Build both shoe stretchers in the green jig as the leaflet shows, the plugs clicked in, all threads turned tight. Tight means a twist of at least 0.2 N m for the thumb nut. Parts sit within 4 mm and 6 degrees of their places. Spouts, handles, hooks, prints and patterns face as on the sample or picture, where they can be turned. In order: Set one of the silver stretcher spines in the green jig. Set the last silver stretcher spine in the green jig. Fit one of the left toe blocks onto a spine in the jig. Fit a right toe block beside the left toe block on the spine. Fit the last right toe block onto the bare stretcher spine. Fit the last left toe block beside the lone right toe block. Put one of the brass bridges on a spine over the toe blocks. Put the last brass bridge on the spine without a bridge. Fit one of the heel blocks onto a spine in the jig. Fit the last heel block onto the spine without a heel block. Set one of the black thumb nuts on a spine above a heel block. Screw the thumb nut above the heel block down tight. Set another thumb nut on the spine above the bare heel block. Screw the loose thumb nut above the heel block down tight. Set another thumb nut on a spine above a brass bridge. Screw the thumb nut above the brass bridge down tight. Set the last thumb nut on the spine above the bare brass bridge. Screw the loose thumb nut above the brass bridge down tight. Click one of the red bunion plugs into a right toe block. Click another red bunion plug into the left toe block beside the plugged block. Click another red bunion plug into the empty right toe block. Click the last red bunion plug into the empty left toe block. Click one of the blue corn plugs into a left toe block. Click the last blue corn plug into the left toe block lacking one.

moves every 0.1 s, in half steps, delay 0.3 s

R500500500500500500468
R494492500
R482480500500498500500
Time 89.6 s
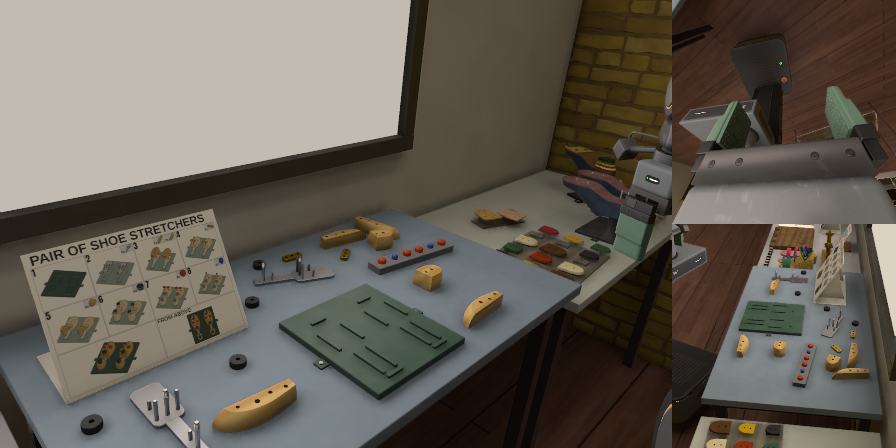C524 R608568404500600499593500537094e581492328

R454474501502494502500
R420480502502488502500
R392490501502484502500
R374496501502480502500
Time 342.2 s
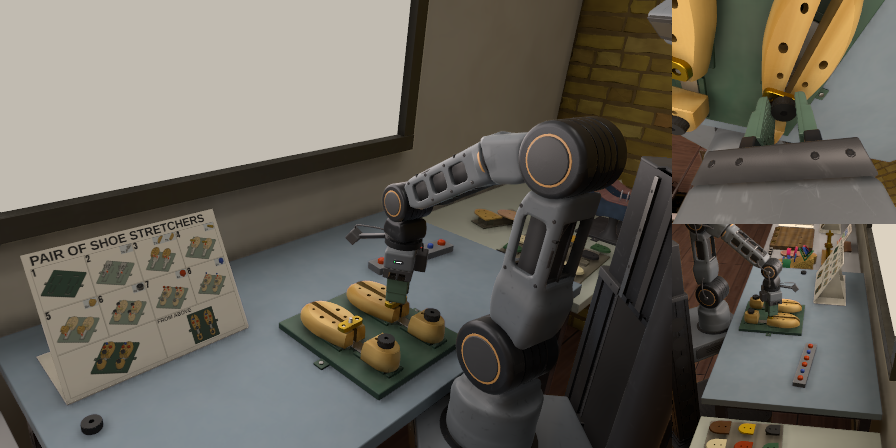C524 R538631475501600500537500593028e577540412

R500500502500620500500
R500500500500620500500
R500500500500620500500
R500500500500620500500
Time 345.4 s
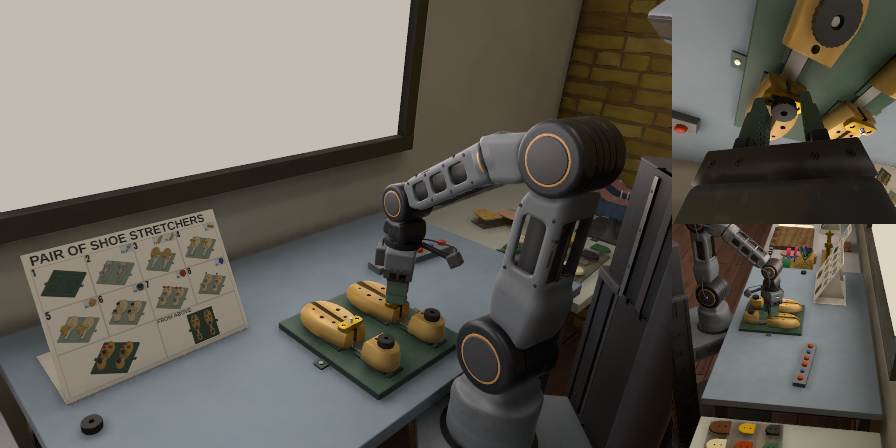C524 R538632475501600500489500401038e577540412

R500498500500380500500
R500498500500382500500
R500500500500382500500
R500500500500382500500
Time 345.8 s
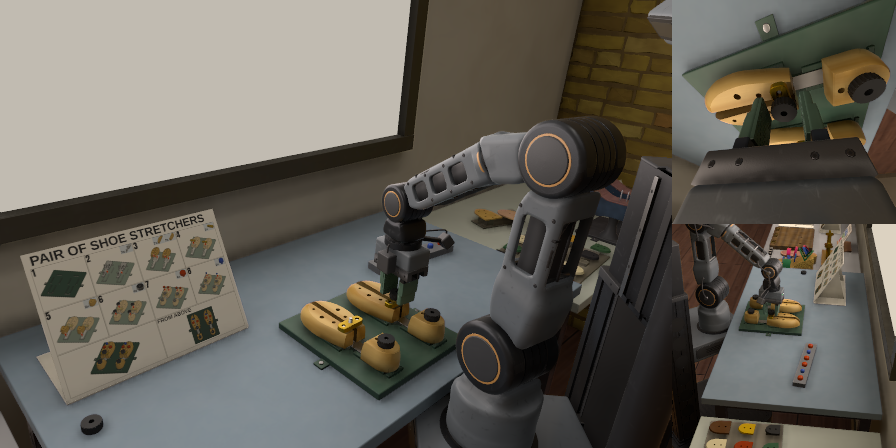C524 R538632475501600500568499426038e577540412

R500500500500380500500
R500500500500382500500
R500500500500380500500
R500500500500380500500
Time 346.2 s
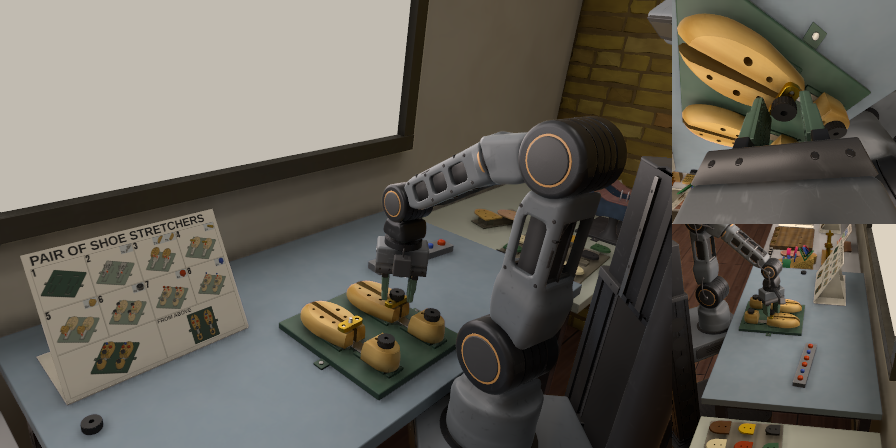C524 R538632475501600500600499502038e577540412

R500500500500380500500
R500500502500382500500
R500500502500382500500
R500500500502382500500
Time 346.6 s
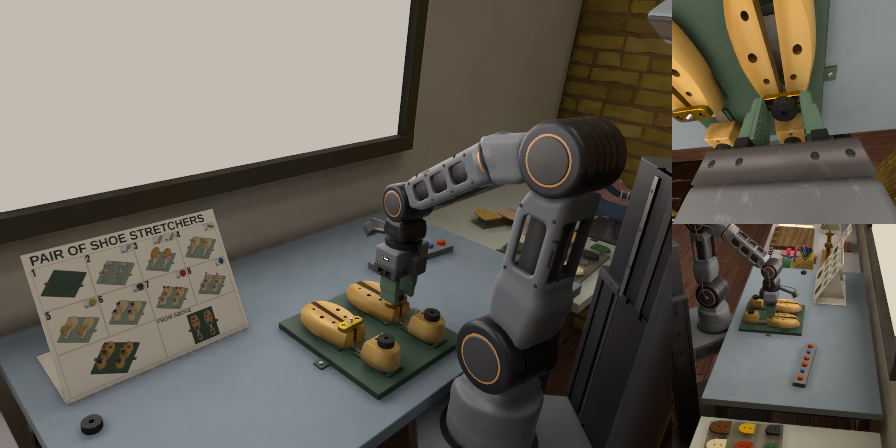C524 R538632475500600500564500577038e577540412

R500500498502382500500
R500500500500382498500
R500500500500380498500
R500500500500382500500
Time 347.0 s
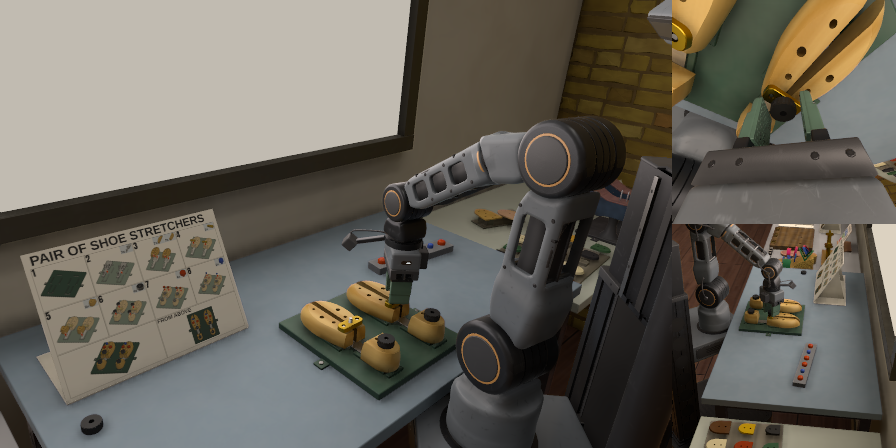C524 R538632476500600500485500599038e577540412

R500500500500382500500
R500500500500382500480
R500500500500382500500
R500500500500388500500
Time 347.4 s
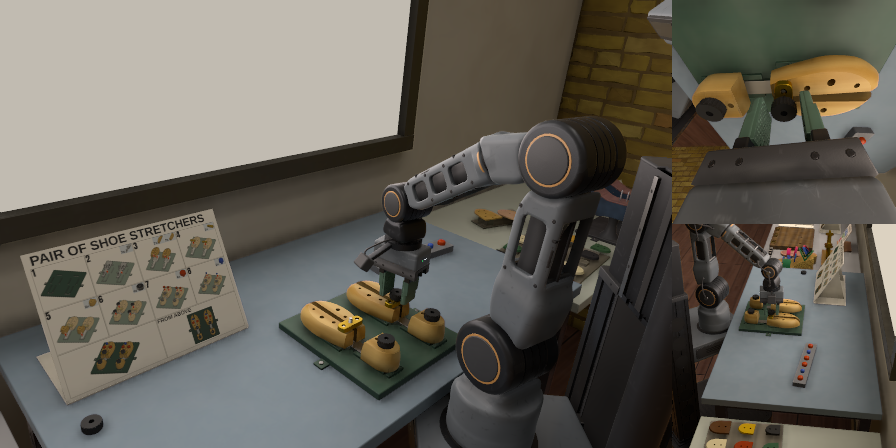C524 R538632475501600500416501554038e577540412

R500500500500428500500
R500500500500470500500
hold
hold
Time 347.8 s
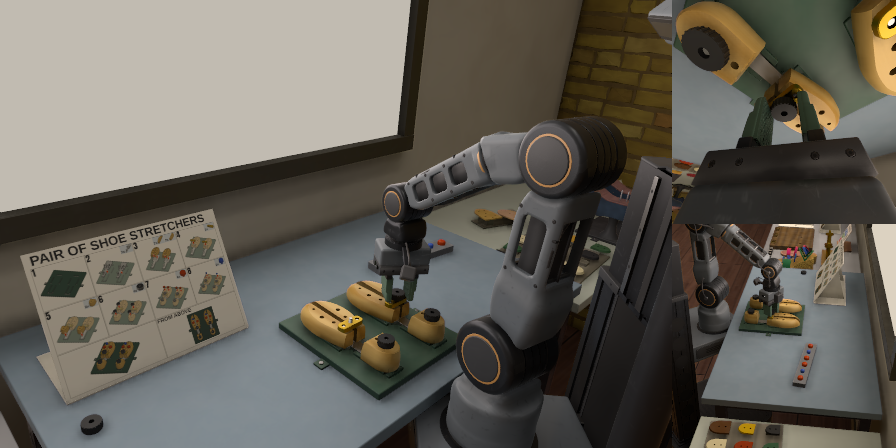C524 R538632475501600500403501475029e577540412

hold
hold
R500500500500548500500
R500500500500596500500
R500500500500616500500
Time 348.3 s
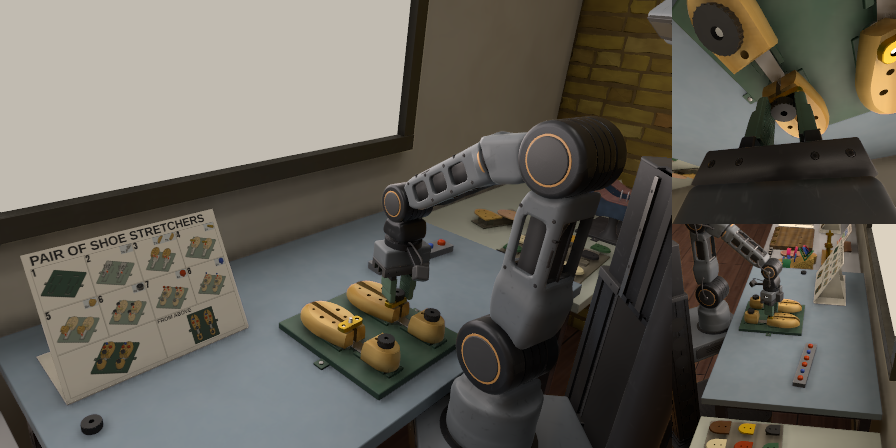C524 R538632475501600500407501462028e577540412

R500500500500618500500
R500500500500618500500
R500500500500620500500
R500500500500620500500
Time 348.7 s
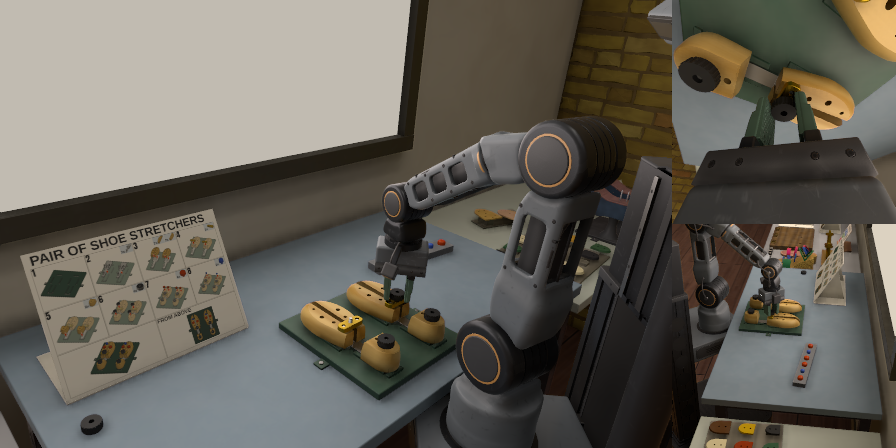C524 R538632475501600500403501525028e577540412

R500500500500620500500
R500500500500620500500
R500500500500618500500
R500500500500618500500
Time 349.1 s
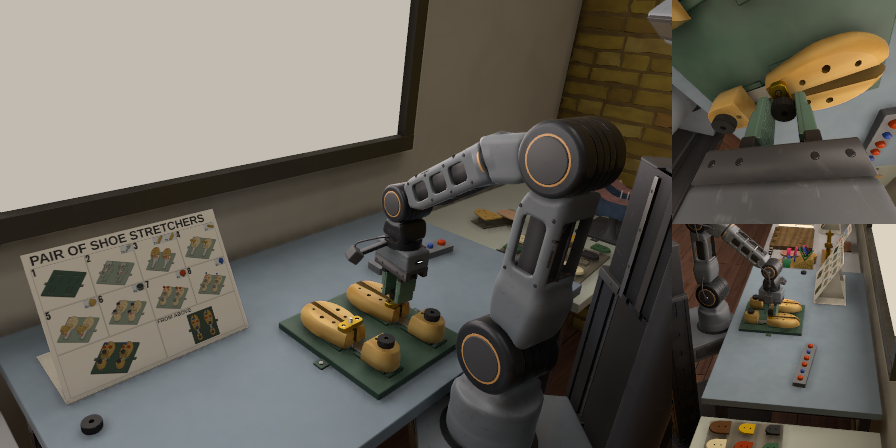C524 R538632475501600500455501589028e577540412

R500500500500620500500
R500500500500618500500
R500500500502618500500
R500500500502618500500
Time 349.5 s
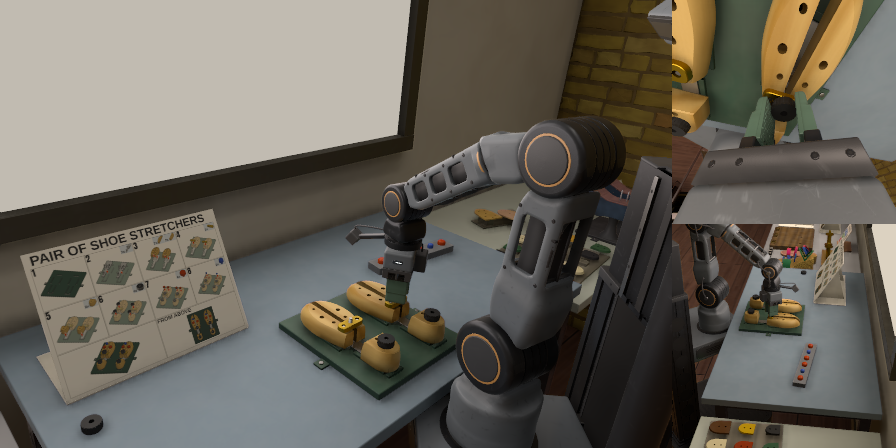C524 R538632475501600500537500593028e577540412

R500500500500620500500
R500500500500618500500
R500500500500620500500
R500500500502618500500
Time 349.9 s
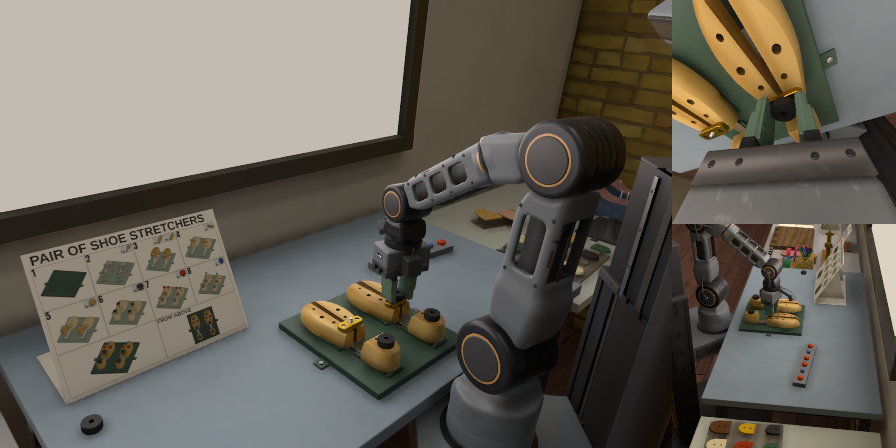C524 R538632475501600500594499534028e577540412

R500500500500620500500
R500500500500620500500
R500500500500618500500
R500500500500618500500
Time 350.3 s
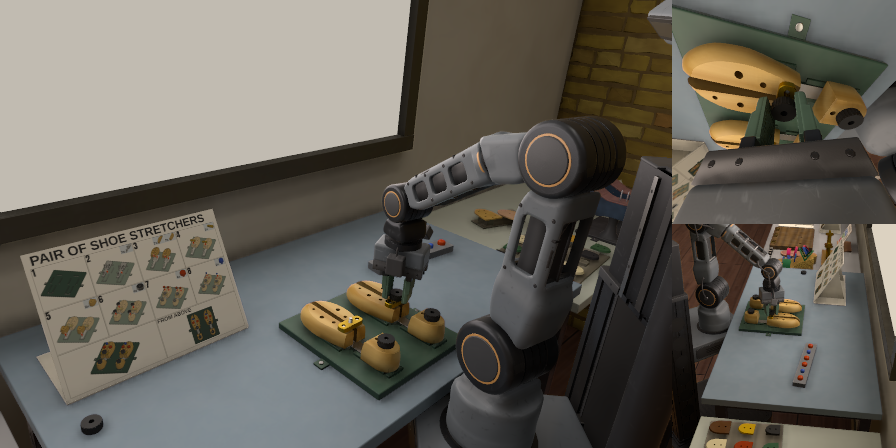C524 R538632475501600500587499451028e577540412

R500500500500618500500
R500500500500620500500
R500500500500620500500
R500500500500620500500
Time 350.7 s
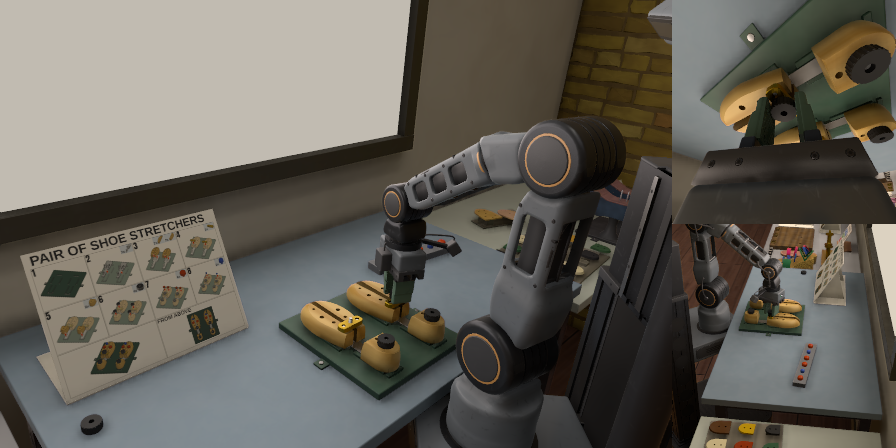C524 R538632475501600500522500402028e577540412

R500500500500612500500
R500500500500572500500
R500500500500530500500
hold
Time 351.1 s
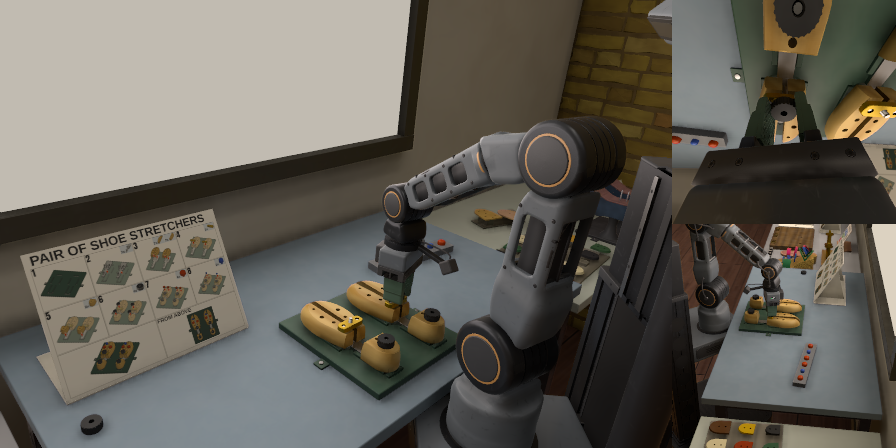C524 R538632475501600500441500419028e577540412

hold
R500500500500500500510
hold
hold
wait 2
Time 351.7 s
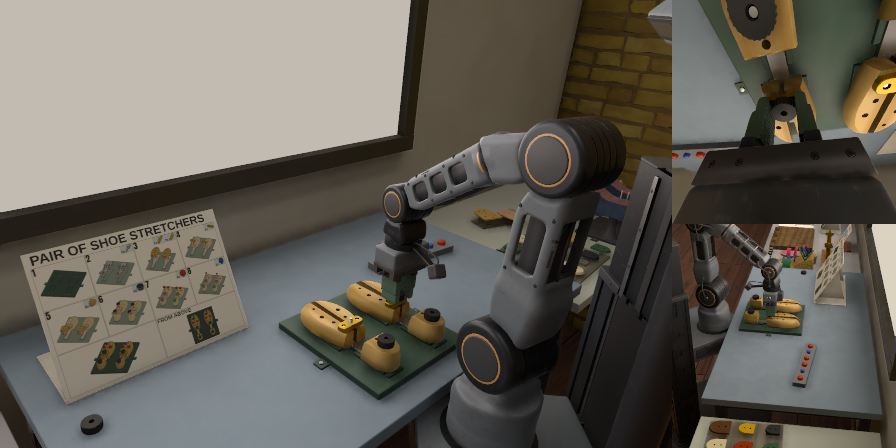C524 R538632475501600500424500434028e577540412

hold
R500500500500492500500
R500500500500452500500
R500500500500410500500
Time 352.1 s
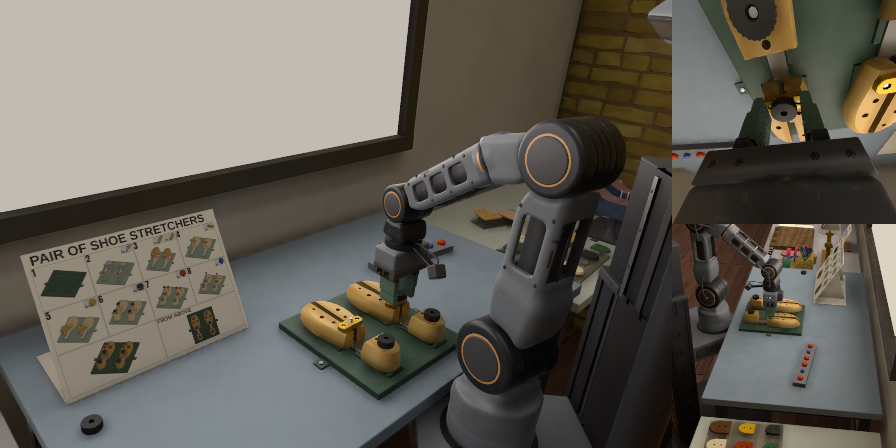C524 R538632475501600500424500434038e577540412

R500500500500386500500
R500500500500382500500
R500500500500380500500
R500500500500382500500
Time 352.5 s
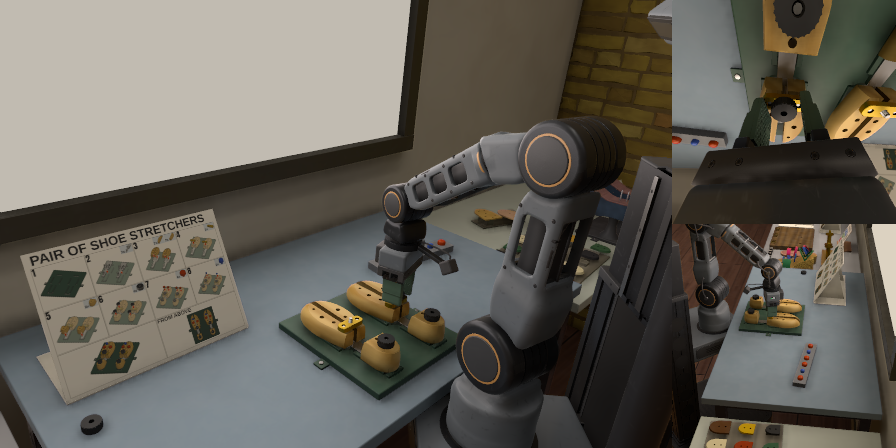C524 R538632475501600500458500409038e577540412

R500500500500380500500
R500500500500380500500
R500500500500380500500
R500500500500380500500
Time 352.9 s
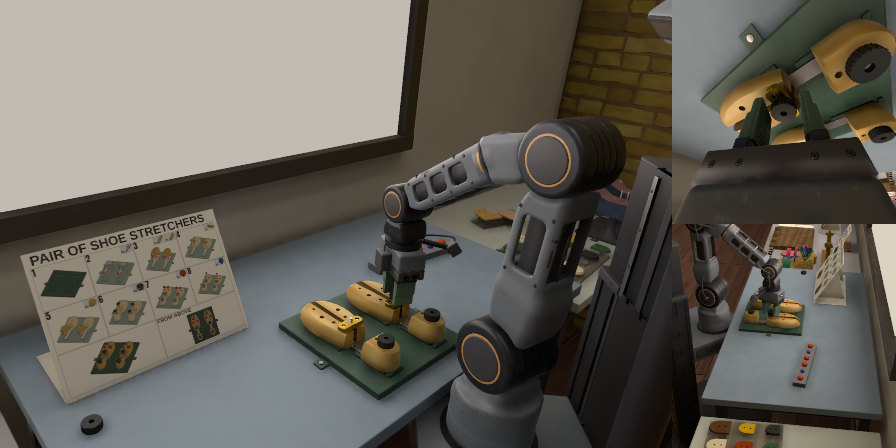C524 R538632475501600500540500409038e577540412

R500498500500382500500
R500498500500380500500
R500500502500382500500
R500500502500380500500
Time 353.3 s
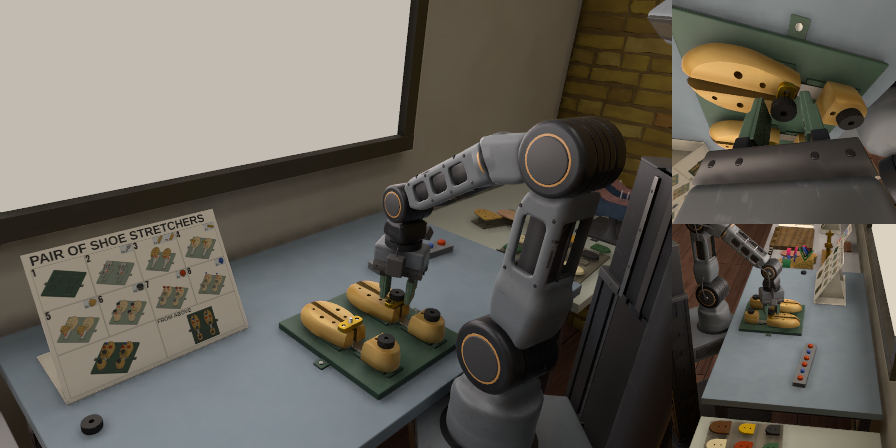C524 R538632475500600500596499471038e577540412

R500500500500382500500
R500500500502380500500
R500500500502380500500
R500500500500380498500
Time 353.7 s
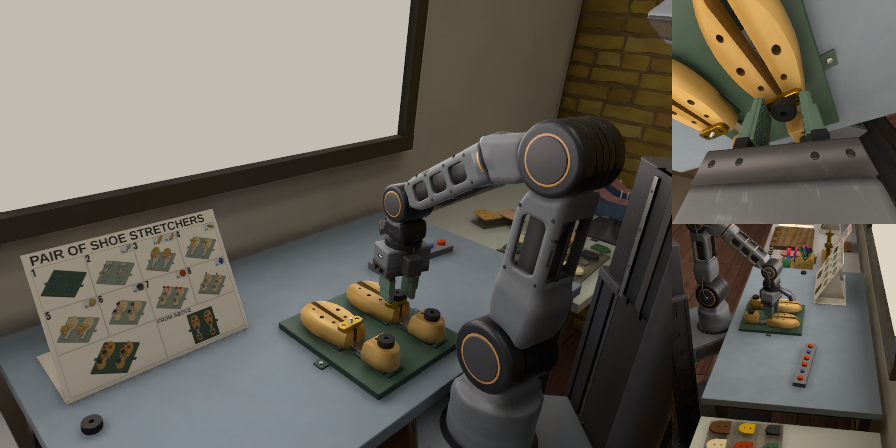C524 R538632476500600500585500553038e577540412

R500500500500380498500
R500500500500380500500
R500500500500382500500
R500500500500382500500
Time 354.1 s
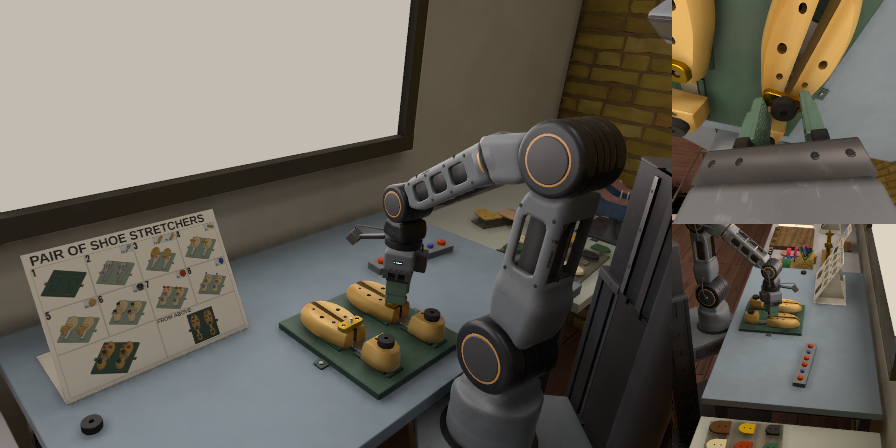C524 R538632475501600500517500599038e577540412

R498500500500380500500
R500500500500380500500
R500500500500380500500
R500500500500380500480
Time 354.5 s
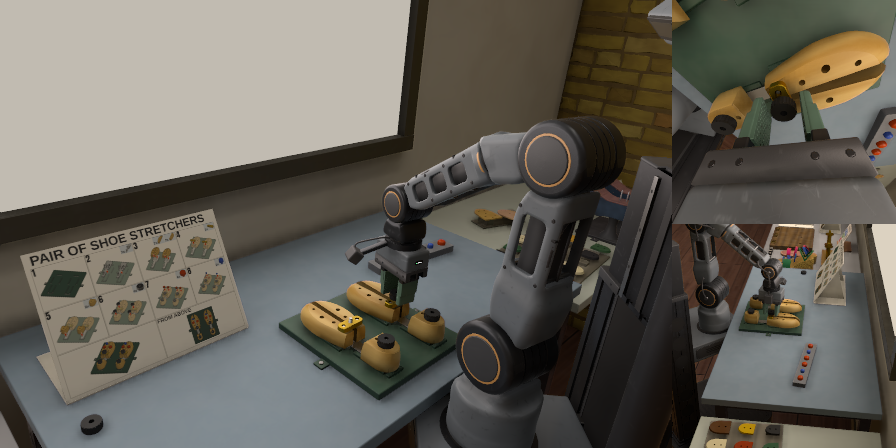C524 R538632476501600500437500578038e577540412

R500500500500380500500
R500500500500388500500
R500500500500428500500
hold
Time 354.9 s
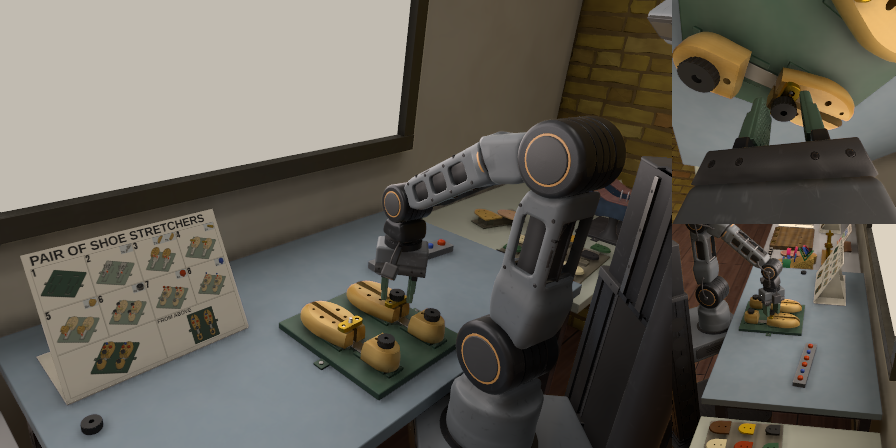C524 R538632475501600500400501503038e577540412

hold
R500500500500500500500
hold
hold
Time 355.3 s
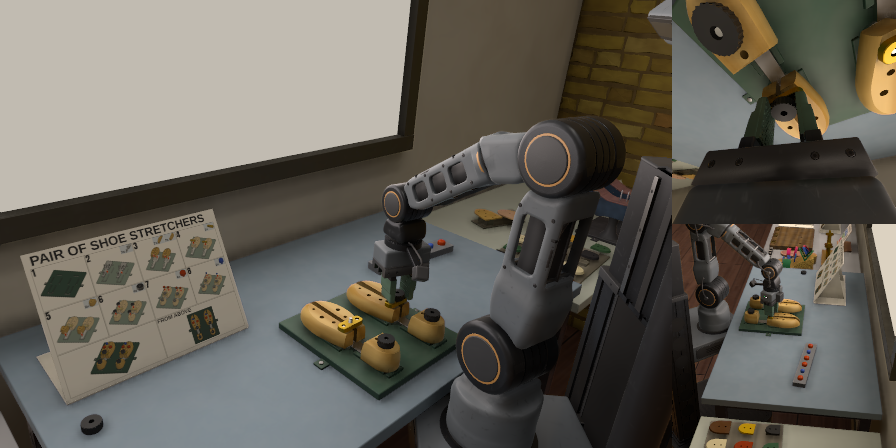C524 R538632475501600500408500462029e577540412

R500500500500548500500
R500500500500594500500
R500500500500616500500
R500500500500618500500
R500500500500620500500
R500500500500618500500
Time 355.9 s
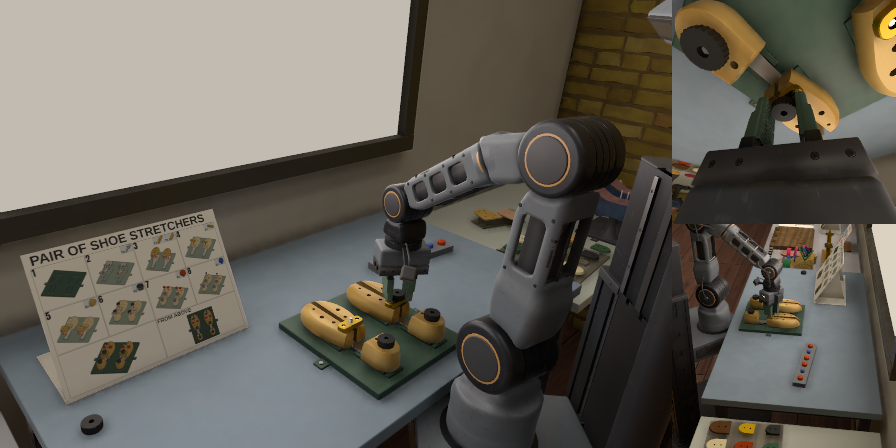C524 R538632475501600500400501493029e577540412

R500500500500620500500
R500500500500620500500
R500500500500618500500
R500500500500618500500
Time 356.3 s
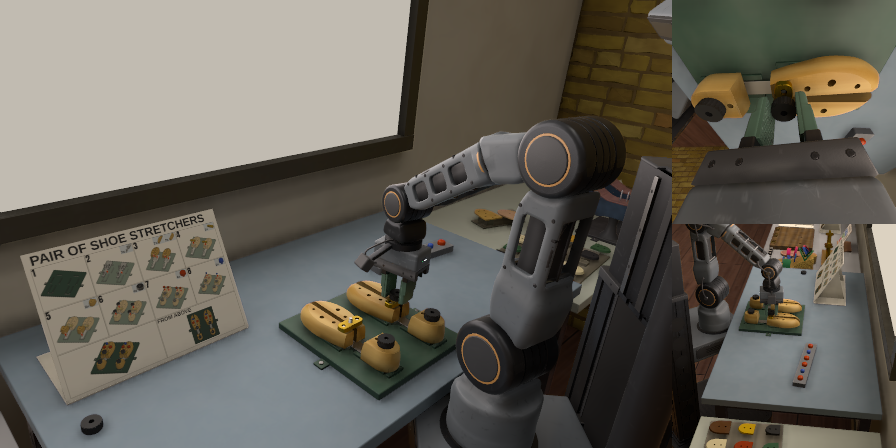C524 R538632475501600500428501570029e577540412

R500500500500620500500
R500500500500620500500
R500500500500618500500
R500500500500620500500
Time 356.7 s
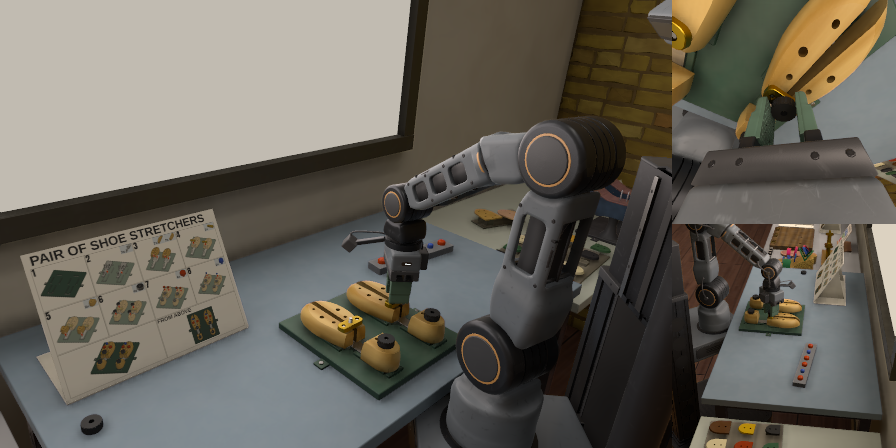C524 R538632475501600500505500600029e577540412

R500500500500620500500
R500500500500620500500
R500500500500620500500
R500500500500620500500
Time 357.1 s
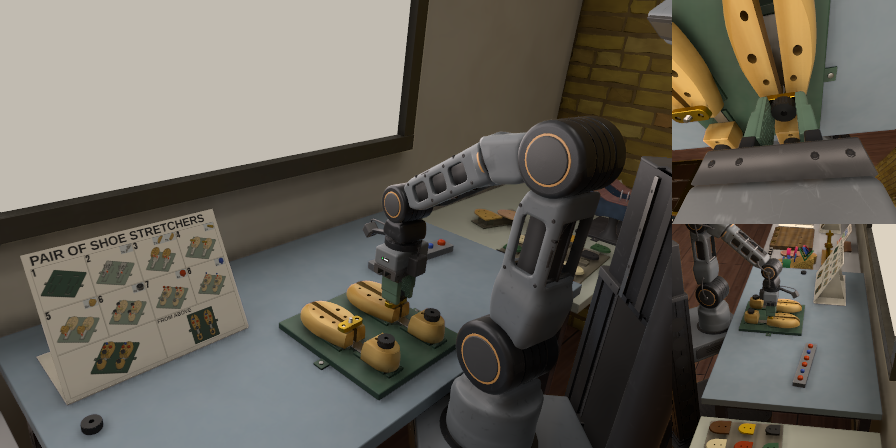C524 R538632475501600500579500562029e577540412

R500500500500618500500
R500500500500620500500
R500500500500618500500
R500500500500620500500
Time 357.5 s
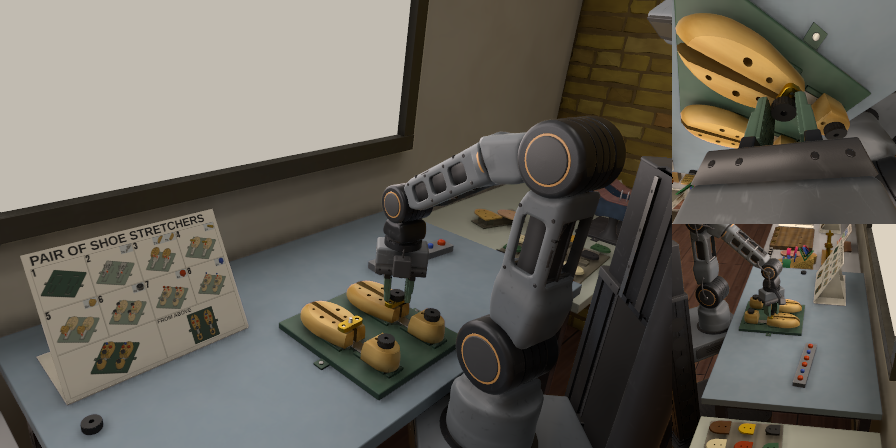C524 R538632475501600500598499481029e577540412

R500500500500618500500
R500500500500620500500
R500500500500618500500
R500500500500620500500
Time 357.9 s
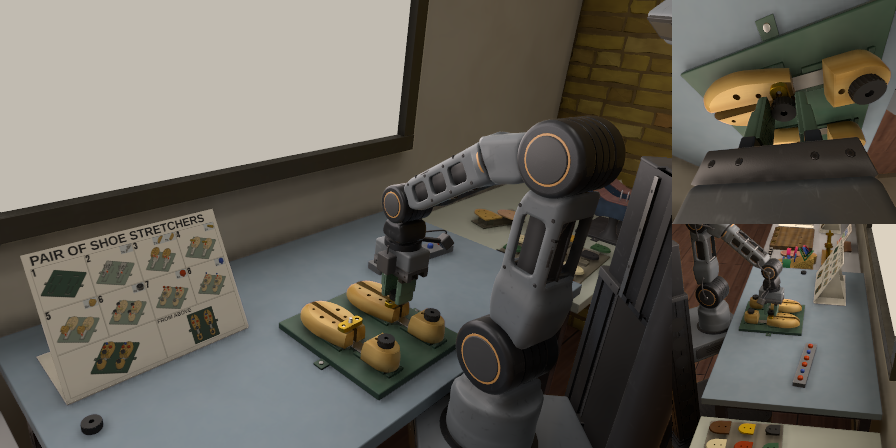C524 R538632475501600500551499414029e577540412

R500500500500618500500
R500500500500612500500
R500500500500574500500
hold
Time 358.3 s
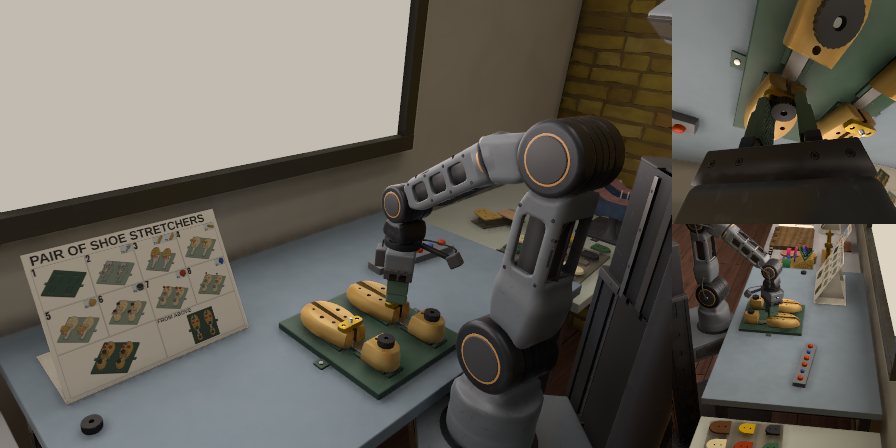C524 R538632475501600500469500405029e576540413

hold
R500500500500500500500
R500500500500500500510
R500500500500500500509
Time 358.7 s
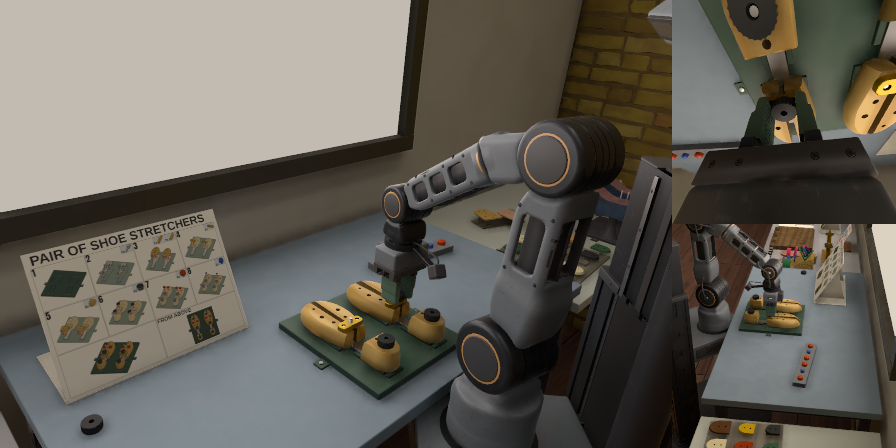C524 R538632475501600500425500434029e576540413

hold
hold
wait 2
R500500500500492500500
R500500500500454500500
